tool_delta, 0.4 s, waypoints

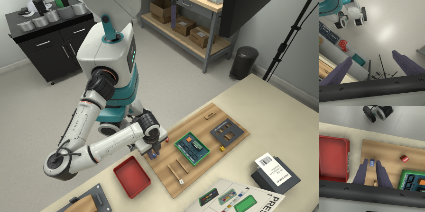R -62 763 317, -1 100 0, 80 1 60, 26. L 56 467 992, 0 100 0, 5 0 100, 128. Base. Camera 1662, -4 78 62, 100 5 0

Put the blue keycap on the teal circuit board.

R500500503500500499481 L501501500
